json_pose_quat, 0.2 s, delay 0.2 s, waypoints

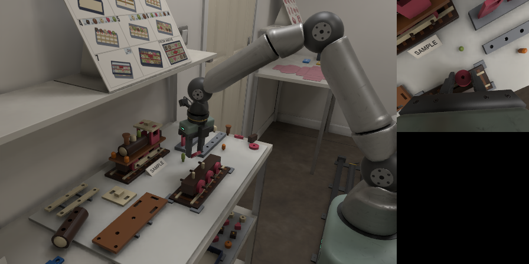R 584 9 82, 9 -7 -99, -39 -92 3, 38. Base. Camera 165 837 591, 40 -81 -43, -89 -46 4
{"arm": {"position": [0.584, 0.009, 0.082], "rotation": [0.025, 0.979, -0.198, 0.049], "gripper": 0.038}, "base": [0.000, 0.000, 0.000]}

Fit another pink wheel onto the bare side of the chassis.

{"arm": {"position": [0.593, 0.077, 0.067], "rotation": [0.001, 0.992, -0.102, -0.069], "gripper": 0.033}, "base": [0.000, -0.001, 0.000]}
